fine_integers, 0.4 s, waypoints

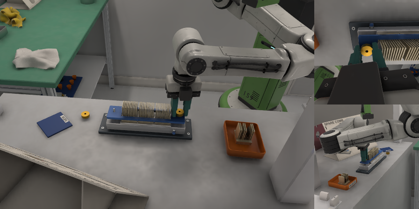R 652 197 83, 0 0 -100, 91 -42 0, 27. Base. Camera 1037 653 608, -42 -64 -65, -85 52 4
65180,19660,8276,26426,16965,-19,2659,0,0,0

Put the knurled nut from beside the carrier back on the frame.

65161,19766,8145,30879,5681,-32,33,6,0,-1
